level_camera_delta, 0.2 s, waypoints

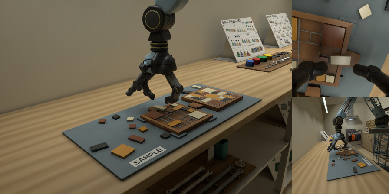R 39 317 818, -1 100 0, -77 -1 64, 46, tips 0 -35 159, 30 123 159, 0 34 160, -30 125 157. Camera 376, -1 35 94, 100 3 0

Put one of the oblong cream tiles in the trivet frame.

R499502503500499500501t500499500i500503497m500500500r500500500
